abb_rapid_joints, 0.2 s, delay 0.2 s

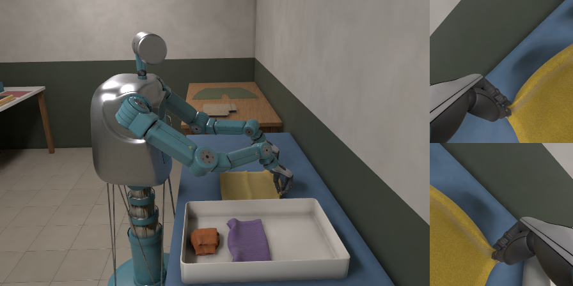R joints 57 12 -55 60 23 -61 40, 637 -118 48, -2 0 -100, 100 2 -2, 0, tips 15 36 125, 21 51 126, 4 50 126. L joints 49 8 -36 63 12 -65 31, 632 138 48, -3 0 -100, -100 -2 3, 0, tips 16 -36 125, 24 -50 126, 4 -49 125. Torso joints 344. Base. Camera 326 -1420 791, 2 93 -37, 100 -2 -2
T_ROB_R: MoveAbsJ [56.9,12.1,-54.5,59.7,23.1,-60.8,40.4], vmax, fine, tool0;
T_ROB_R: g_MoveTo 0.0;
T_ROB_R: Set_thumb [15.2,35.9,125.3];
T_ROB_R: Set_index [21.4,50.8,125.8];
T_ROB_R: Set_middle [4.2,50.3,125.7];
T_ROB_L: MoveAbsJ [48.9,8.2,-36.3,63.1,11.9,-65.5,31.4], vmax, fine, tool0;
T_ROB_L: g_MoveTo 0.0;
T_ROB_L: Set_thumb [15.7,-36.1,125.5];
T_ROB_L: Set_index [24.2,-49.9,125.6];
T_ROB_L: Set_middle [4.0,-48.6,124.8];
Set_torso [343.8];
Set_base [0.0,0.0,0.0];

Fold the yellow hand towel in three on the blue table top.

T_ROB_R: MoveAbsJ [56.8,12.7,-54.4,61.8,23.2,-62.3,40.7], vmax, fine, tool0;
T_ROB_R: Set_thumb [17.0,55.6,118.4];
T_ROB_R: Set_index [19.6,37.6,120.5];
T_ROB_R: Set_middle [4.6,44.3,122.4];
T_ROB_L: MoveAbsJ [48.5,8.7,-36.2,65.2,11.9,-67.0,31.5], vmax, fine, tool0;
T_ROB_L: Set_thumb [16.4,-56.6,118.4];
T_ROB_L: Set_index [19.7,-36.7,120.0];
T_ROB_L: Set_middle [4.6,-44.3,122.4];
Set_base [-0.1,0.0,0.0];
